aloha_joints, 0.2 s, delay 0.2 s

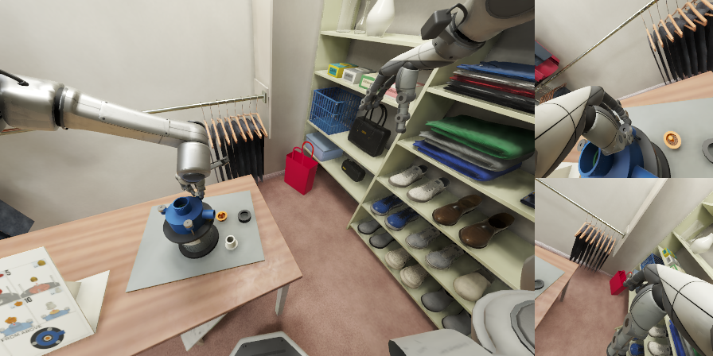R joints 64 84 -17 113 -94 100 -138, 499 -325 527, 0 0 -100, 100 0 0, 104, tips 9 -10 133, 25 112 135, 7 113 135, -11 113 131. L joints 104 49 -109 107 -113 76 -58, 598 172 227, 0 0 -100, -79 -61 0, 12, tips 16 -36 133, 25 -64 135, 3 -64 134, -11 -43 65. Torso joints 765. Base. Camera 139 -13 699, 73 -10 -68, -13 -99 0
[1.811, 0.853, -1.903, 1.864, -1.964, 1.318, -1.011, 0.12, 0.016, -0.036, 0.133, 0.025, -0.064, 0.135, 0.003, -0.064, 0.134, -0.011, -0.043, 0.065, 1.113, 1.472, -0.297, 1.965, -1.633, 1.744, -2.408, 1.00, 0.009, -0.010, 0.133, 0.025, 0.112, 0.135, 0.007, 0.113, 0.135, -0.011, 0.113, 0.131, 0.765, 0.000, 0.000, 0.000]

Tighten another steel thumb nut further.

[1.812, 0.880, -1.905, 1.886, -1.990, 1.275, -1.068, 0.00, 0.018, -0.063, 0.123, 0.023, -0.051, 0.130, 0.006, -0.053, 0.129, -0.011, -0.045, 0.061, 1.112, 1.473, -0.296, 1.965, -1.633, 1.743, -2.408, 1.00, 0.009, -0.010, 0.133, 0.025, 0.112, 0.135, 0.007, 0.113, 0.135, -0.011, 0.113, 0.131, 0.765, 0.000, 0.000, 0.000]
